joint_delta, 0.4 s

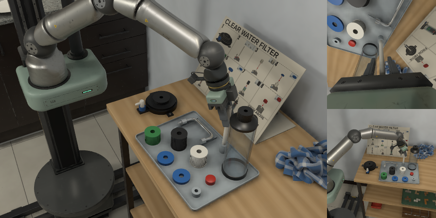R joints -41 49 -13 61 13 51 -7, 649 418 151, 28 20 -94, -56 83 0, 34. Torso joints 537. Base. Camera 1289 -148 906, -67 35 -65, 47 88 0

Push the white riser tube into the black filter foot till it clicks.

R500498500497499505501466 B500500500
